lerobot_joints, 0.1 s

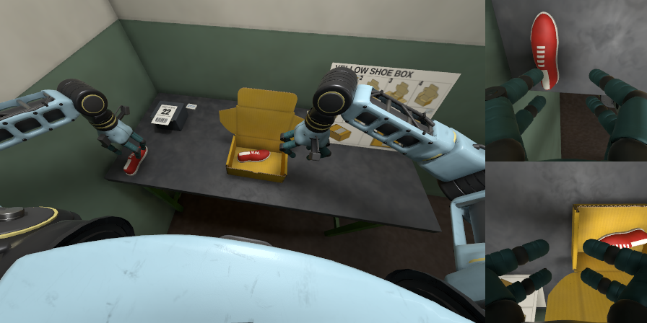R joints 71 40 -70 115 79 -102 -19, 414 -118 166, 0 0 -100, 1 100 0, 31, tips 19 -23 109, 19 24 109, -19 24 109, -19 -24 109. L joints 39 94 -51 114 82 -80 112, 374 453 114, 0 10 -99, 0 -99 -10, 50, tips 19 33 131, 19 -33 131, -19 -33 131, -19 33 131. Torso joints 685. Base. Camera 119 12 588, 49 8 -87, 16 -99 0
{"right_j1.pos": 70.8, "right_j2.pos": 40.2, "right_j3.pos": -70.3, "right_j4.pos": 114.8, "right_j5.pos": 79.4, "right_j6.pos": -102.2, "right_j7.pos": -18.7, "right_grip.pos": 27, "right_thumb_x.pos": 18.5, "right_thumb_y.pos": -23.3, "right_thumb_z.pos": 108.6, "right_index_x.pos": 18.6, "right_index_y.pos": 23.6, "right_index_z.pos": 108.7, "right_middle_x.pos": -18.6, "right_middle_y.pos": 23.6, "right_middle_z.pos": 109.0, "right_ring_x.pos": -18.6, "right_ring_y.pos": -23.7, "right_ring_z.pos": 108.7, "left_j1.pos": 38.6, "left_j2.pos": 94.1, "left_j3.pos": -51.1, "left_j4.pos": 113.9, "left_j5.pos": 82.4, "left_j6.pos": -79.7, "left_j7.pos": 112.3, "left_grip.pos": 45, "left_thumb_x.pos": 18.7, "left_thumb_y.pos": 33.3, "left_thumb_z.pos": 131.1, "left_index_x.pos": 18.6, "left_index_y.pos": -33.2, "left_index_z.pos": 131.0, "left_middle_x.pos": -18.6, "left_middle_y.pos": -33.4, "left_middle_z.pos": 130.7, "left_ring_x.pos": -18.6, "left_ring_y.pos": 33.2, "left_ring_z.pos": 130.9, "t1.pos": 684.8, "forward.pos": 0.0, "left.pos": 0.0, "turn_left.pos": 0.0}

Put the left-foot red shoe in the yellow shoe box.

{"right_j1.pos": 70.8, "right_j2.pos": 40.1, "right_j3.pos": -70.3, "right_j4.pos": 114.7, "right_j5.pos": 79.4, "right_j6.pos": -102.2, "right_j7.pos": -18.7, "right_grip.pos": 27, "right_thumb_x.pos": 18.5, "right_thumb_y.pos": -23.3, "right_thumb_z.pos": 108.4, "right_index_x.pos": 18.6, "right_index_y.pos": 23.6, "right_index_z.pos": 108.4, "right_middle_x.pos": -18.6, "right_middle_y.pos": 23.8, "right_middle_z.pos": 109.1, "right_ring_x.pos": -18.6, "right_ring_y.pos": -23.3, "right_ring_z.pos": 108.5, "left_j1.pos": 39.0, "left_j2.pos": 98.3, "left_j3.pos": -54.3, "left_j4.pos": 109.9, "left_j5.pos": 85.1, "left_j6.pos": -75.3, "left_j7.pos": 107.4, "left_grip.pos": 45, "left_thumb_x.pos": 18.7, "left_thumb_y.pos": 33.4, "left_thumb_z.pos": 131.1, "left_index_x.pos": 18.6, "left_index_y.pos": -33.2, "left_index_z.pos": 131.0, "left_middle_x.pos": -18.6, "left_middle_y.pos": -33.7, "left_middle_z.pos": 130.7, "left_ring_x.pos": -18.6, "left_ring_y.pos": 33.5, "left_ring_z.pos": 131.0, "t1.pos": 684.7, "forward.pos": 0.1, "left.pos": 0.0, "turn_left.pos": 0.0}
